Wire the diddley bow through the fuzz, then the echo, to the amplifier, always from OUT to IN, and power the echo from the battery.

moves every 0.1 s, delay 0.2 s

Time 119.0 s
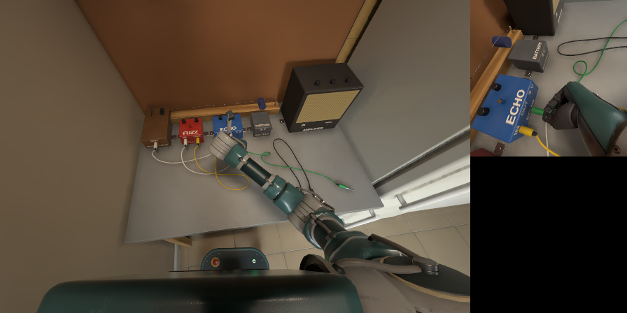C559 R497656361459572556590542511000t512541625i516556626m506544569r490540561l479540556e554624278 E499559

R495499514m500500497r500501497l500501498
R495500513
R496499510m500500497l500500498
R496498510m500501498r499501498l500501498
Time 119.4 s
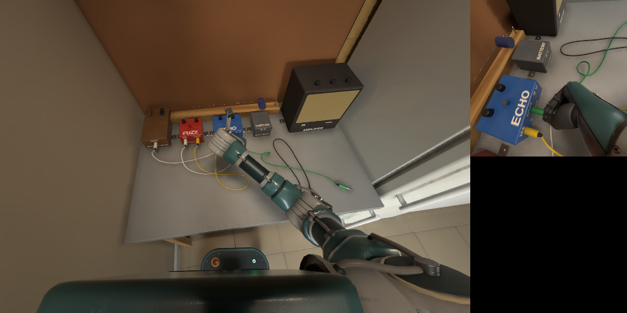C559 R496656363460572556590542511000t512541625i516556626m506544566r491541558l479541553e552623279 E499559

R496499509r499501499
R497499507t506522490i505477489m500500502r500500501l500500501
R498500505t504503497i501495497m500498504r500499504l501497503
R499500502t503490499i499507499m500499506r500499508l501498507
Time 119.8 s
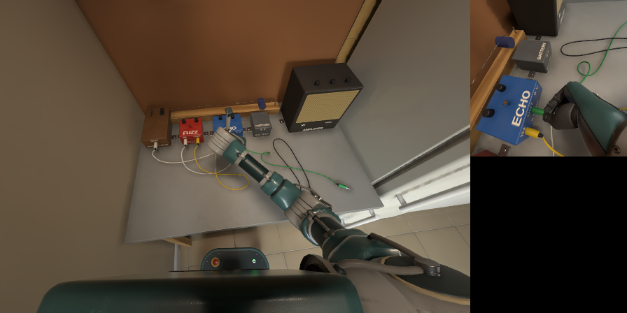C559 R496655364460573556590542510000t512541625i516556626m506545563r490542556l478542551e551623280 E499559

R500500499t503488500i499509500r500499506
Rt502488501i499510501r500500504l500500504
R500500497t500494501m500500502r500500502
Rt500499500i500501500m500500502r500500502l500500501
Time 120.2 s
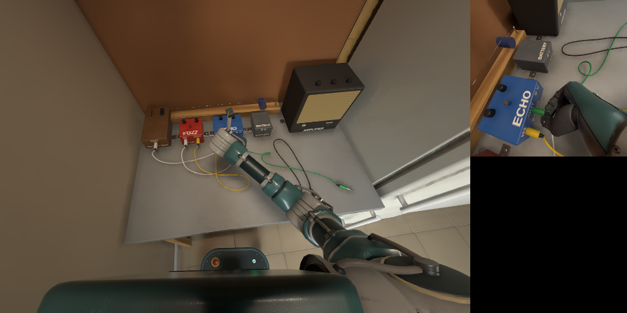C559 R497656363459572556590542511007t515531624i515563625m507544570r490540564l479539558e553623278 E499559

Rm500500502l500500501
Rm500500502
Rt500501500i500499500m500500502
R500495496500501499500t500499500i500501500
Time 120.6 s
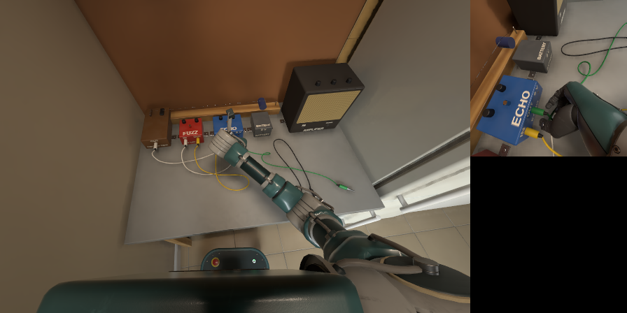C559 R497656362459572556590542512012t515528624i515566625m507544572r490540566l479539559e553624277 E499559

R500488490500502499500i500501500m500500502e502499501
R502482484500507499500
R505480480501513497500
R512484479500517496500
R523490480500518496500
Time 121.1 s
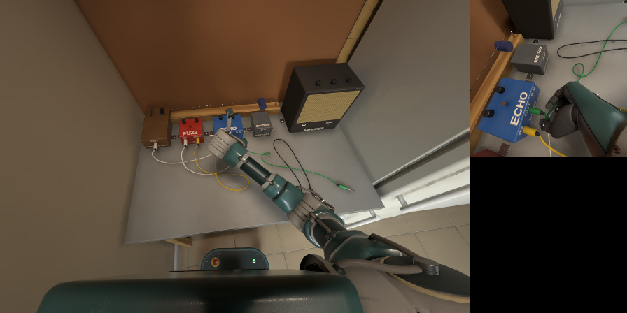C559 R498651359462572558591541508013t515527624i515567626m507544574r490540566l479539560e553624277 E499559

R534496481500519496500e506504491
R539499481499519495500e505506486
R540500483499520496500e495510479
R539500483499520496500e478516467
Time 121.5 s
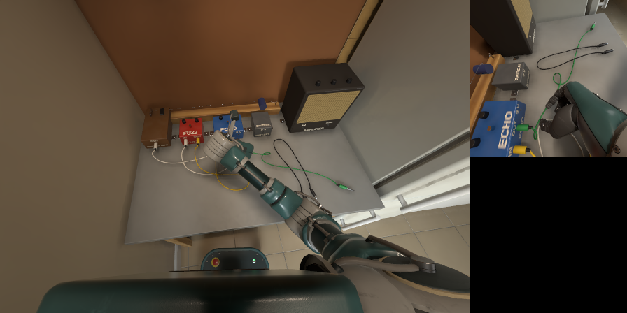C559 R508647351482573565592537485013t515527624i515567626m507544575r490540566l479539560e553626274 E499559

R539500483499519496500e468516462
R540501482498519495500e466512466
R541501483498520495500e470506474
R541501483498520496500e473503481
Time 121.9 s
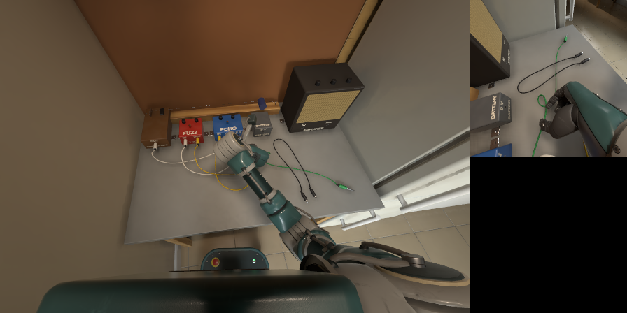C559 R525647345503575566586531460013t515527624i515567626m507544575r490540566l479539560e546631261 E499559

R540501484498520496500e477501487
R540501484497520496500e479500493
R541500484497519496500e482498497
R541500484497519497500e484498501
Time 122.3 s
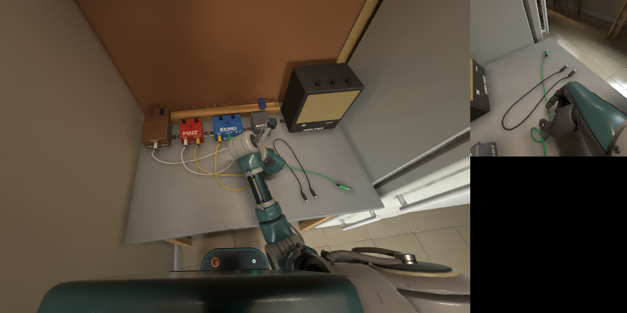C559 R544648338525577559573525437013t515527624i515567626m507544575r490540566l479539560e536633252 E499559

R541501484497519497500e487497505
R541501484496520497500e489496510
R541500485496520497500e492495513
R541499485496519498500e495495516
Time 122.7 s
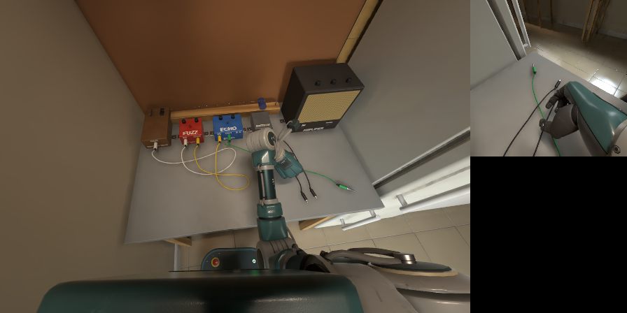C559 R562648331543578546554519418013t515527624i515567626m507544575r490540566l479539560e529632252 E499559

R541500485496519498500e498495519
R542500484496519498500e501494521
R542500485496519499500e505493524
R541500485496519499500e509492526
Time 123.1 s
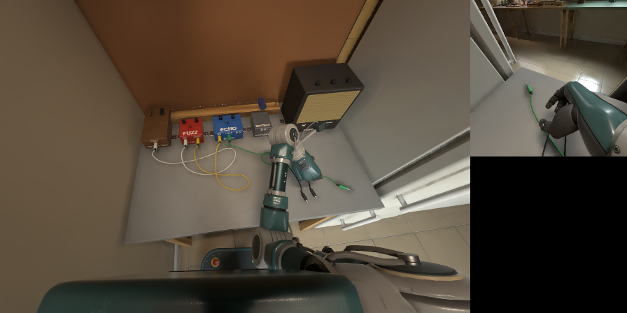C559 R580648324555579528530513405013t515527624i515567626m507544575r490540566l479539560e527630258 E499559

R536502487496519499500e509491528
R528505490496519499500e507488530
R517508495497517500500e505487529
R507510498497515500500e503487526
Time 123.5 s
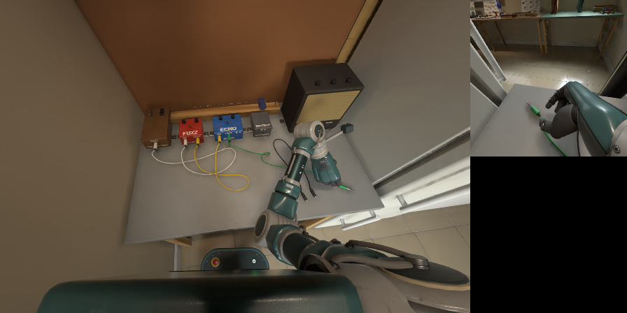C559 R597649317561579507503507400013t515527624i515567626m507544575r490540566l479539560e530627269 E499559

R501509500498512500500e501489521
R499506500498508500500e501491515
R499503500499504500500
hold
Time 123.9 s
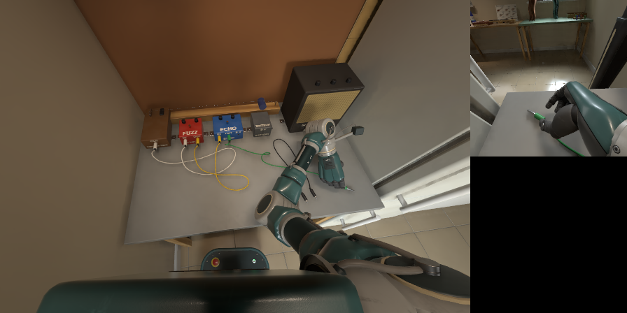C559 R602653316561579490481502402013t515527624i515567626m507544575r490540566l479539560e530622279 E499559

hold
R499499499
hold
R502503498500502500500
R508509497500506500500
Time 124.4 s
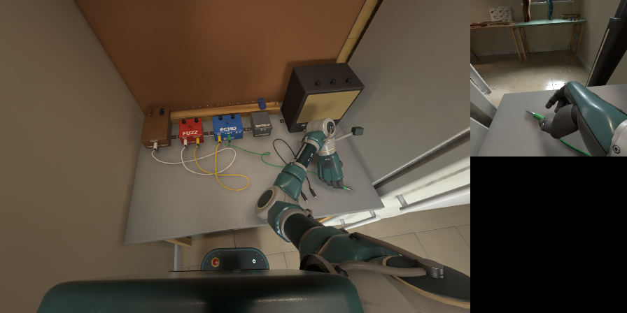C559 R601654316560579487478501403013t515527624i515567626m507544575r490540566l479539560e531621281 E499559

R511513497500507500500
R509515497500506500500
R505513498501504500500e513501501
R501512498e511503498
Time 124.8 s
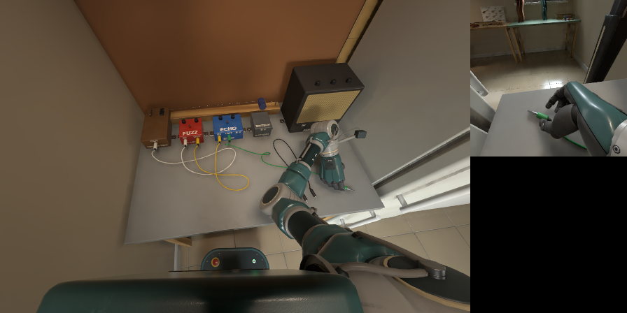C559 R605659315559579482471501404013t515527624i515567626m507544575r490540566l479539560e534620283 E499559

R500509498e508502497
hold
hold
hold
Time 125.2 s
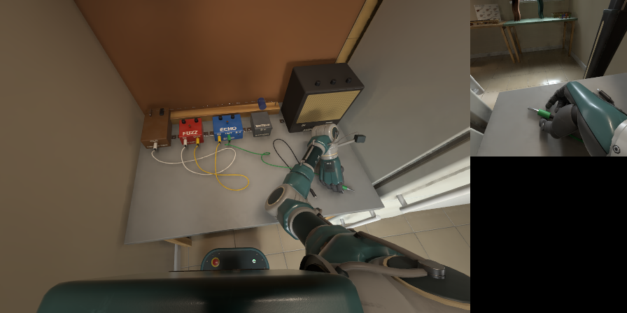C559 R606663315559579481468501405013t515527624i516567625m507544575r490540566l479539560e538621282 E499559

Rt500505500i500495500
hold
Ri500495500
Rt500504500i500494500
Rt500504500i500494500
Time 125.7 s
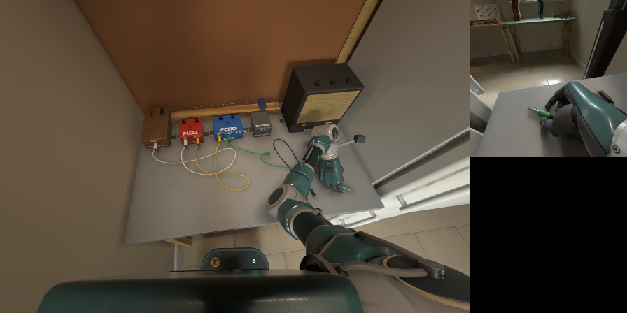C559 R606663315559579481468501405008t515531624i516564626m507544575r490540566l479539560e538621282 E499559

Ri500493499
Rt500504500i501492499
Rt500504499i501493498m500500499
R499501500t501511496i502487495m500500497r500500497l500500498
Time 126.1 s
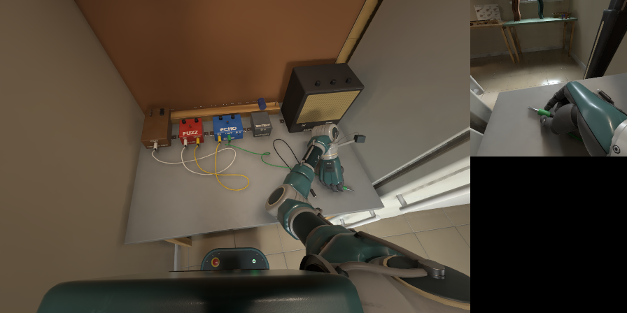C559 R606663315559579481468501405003t515534625i516560626m507544575r490540566l479539560e538621283 E499559

Rt501518493i503481492l501500497
Rt501518493i503481492m500500497r500500497
Rt501518493m500500497r500500497l501501497
Rm500500497r500500497
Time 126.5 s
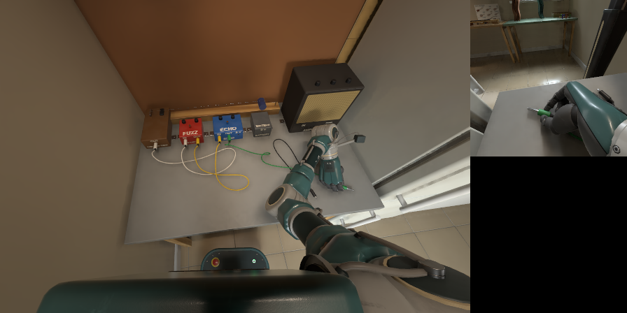C559 R606663315559579481468501405001t516535624i516558626m507544572r490540563l479539557e538621282 E499559

Rm500500497r500500497l500500498
Rm500500497r500500497l500500498
R499498499
R499493499m500500497r500501497l500501498
R499487499500498500500t502515495i503484494m500500497l500501498e494499502
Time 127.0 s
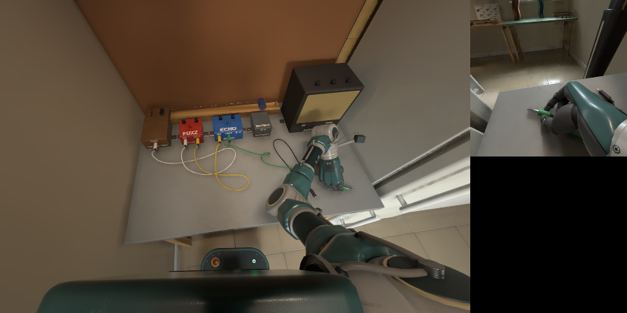C559 R606663315559579481468501405001t516535624i516558626m507544568r490540560l479540554e538621282 E499559

R499483498501496500500t501510497i501490497m500500497e491500500
R498479499502493499500t502508498i501492498m500501498r499501499l500501499e491503494
R498475500502488499500i500491497e493508486
R495478503503483499500r500502499e496511480
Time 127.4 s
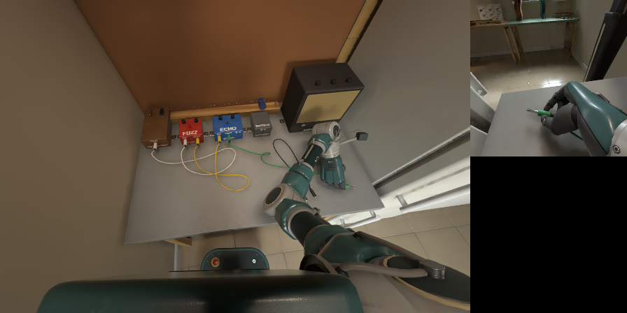C559 R605659314559579483471502404001t515535624i517558626m507544564r490541557l479541552e535621282 E499559

R493486507504481499500e501513476
R491494511504480499500e507514475
R491499513504480499500e512513475
R490500514504480500500e516512475
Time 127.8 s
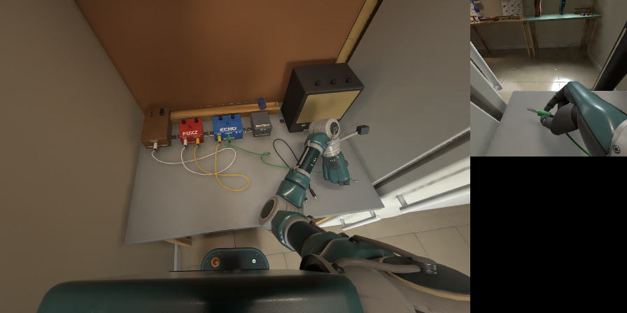C559 R604651317561579500492507401002t515534624i516558626m507545563r490543556l478542551e534625274 E499559

R490500514504480501500t501510497e520510476
R490501514504480501500t501512496i502489496e518509478
R491500514504480501500t501514495i502487495e511506482
R491500514504480502500t502512496i502489496e505505484
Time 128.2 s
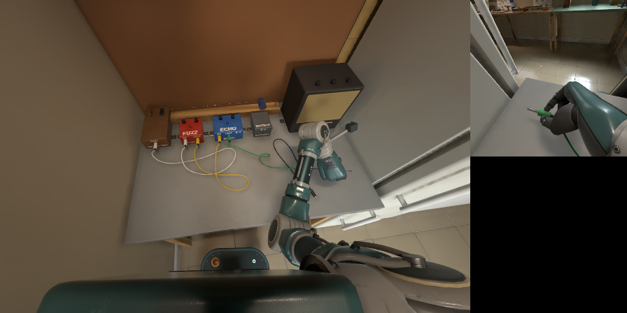C559 R601650324558578522520512403002t515534624i516558626m507545563r490543556l478542551e540630264 E499559

R491499514505480502500t501508498i501492498e506504484
R492500514504480502500e511504484
R492500514504480502500e512503485
R492500515504480502500e510502487
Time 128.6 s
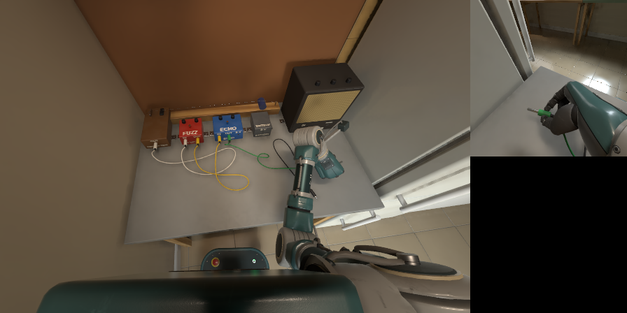C559 R597651331547578542546518413002t515535624i516558626m507545563r490543556l478542551e543633256 E499559

R492500515504480503500e509502488
R492500515503480503500e517501489
R492500515503480503500t502510497i502490497e530499488
R493500515503480503500e539496489
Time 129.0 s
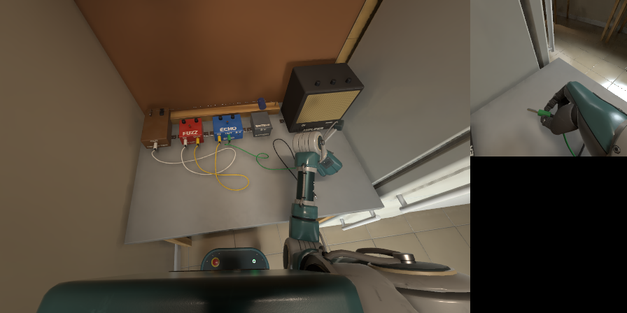C559 R593651338530576557568524431002t515535624i516558626m507545563r490543556l478542551e548634251 E499559

R493501514502480504500e534496491
R492500515502480504500t501511496i501488496e524496494
R492499516502480504500t502513496i502486495e518496496
R493500516502480504500t502515495i502484494e517495498
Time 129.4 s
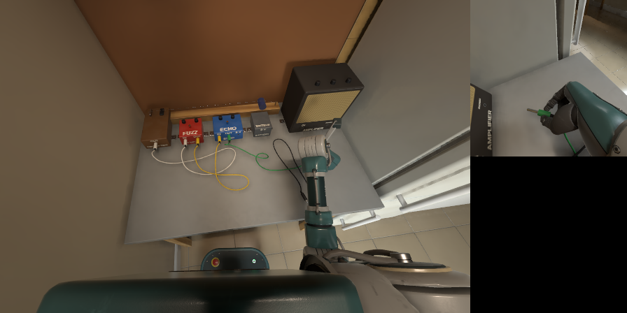C559 R589651345509575565583530454002t515535624i516558626m507545563r490543556l478542551e560633247 E499559

R494500516501480504500t502516494i503483493e518495500
R494501517501480504500t502518493i503481492e518494503
R494503520501480504500e518493506
R495506521501482504500e517493509
